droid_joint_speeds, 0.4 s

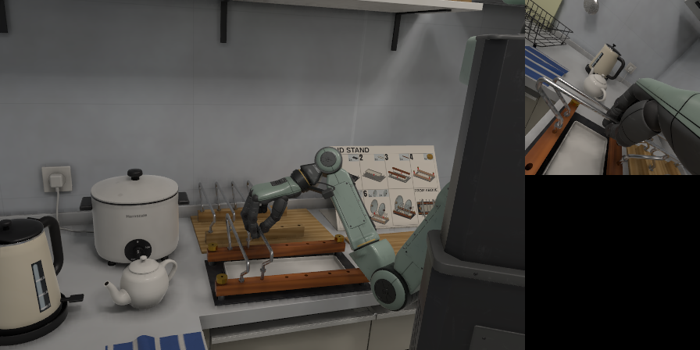R joints -53 19 121 47 -101 -35, 233 496 140, -14 27 -95, -39 87 30, 0, tips 20 51 147, 30 60 149, 7 60 147, -13 52 67. Torso joints 544. Base. Camera -761 240 619, 93 23 -30, 25 -97 5

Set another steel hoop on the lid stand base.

[0.00, -0.02, -0.02, -0.01, 0.03, -0.03, 1.00, 0.000, 0.000, 0.000, 0.001, 0.005, 0.004, 0.000, -0.003, -0.001, 0.000, 0.000, 0.000, 0.000, 0.000, 0.000, 0.000]
